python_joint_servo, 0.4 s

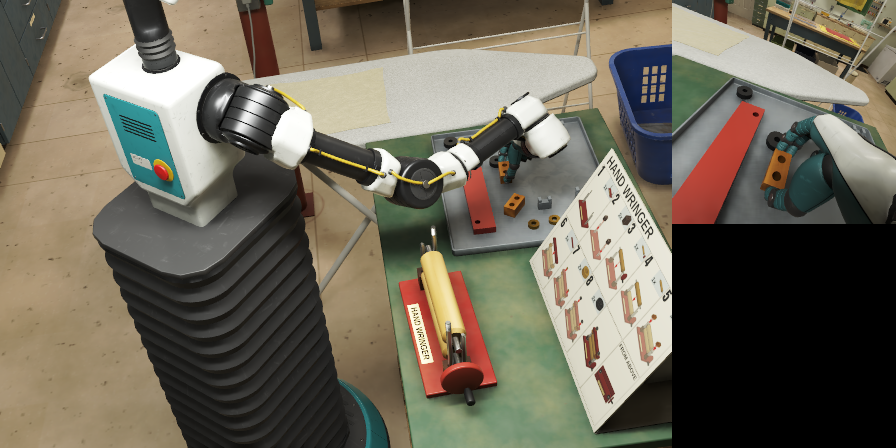R joints 35 33 57 69 -79 -45, 537 -388 38, -8 31 -95, 85 52 9, 45, tips 15 15 124, 24 75 125, 7 75 125, -10 40 61, -21 40 56. Torso joints 445. Base. Camera -835 -1102 1291, 55 51 -66, 58 -81 -14
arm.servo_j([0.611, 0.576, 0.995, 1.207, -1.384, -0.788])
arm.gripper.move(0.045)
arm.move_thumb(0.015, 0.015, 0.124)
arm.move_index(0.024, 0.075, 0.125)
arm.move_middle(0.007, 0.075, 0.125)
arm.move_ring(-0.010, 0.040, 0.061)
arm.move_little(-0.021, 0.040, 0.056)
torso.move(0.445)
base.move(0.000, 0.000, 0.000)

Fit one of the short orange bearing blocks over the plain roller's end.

arm.servo_j([0.572, 0.602, 1.276, 1.144, -1.424, -0.506])
arm.gripper.move(0.030)
arm.move_thumb(0.016, 0.036, 0.120)
arm.move_index(0.023, 0.065, 0.123)
arm.move_middle(0.006, 0.065, 0.122)
arm.move_ring(-0.010, 0.041, 0.058)
arm.move_little(-0.021, 0.040, 0.053)
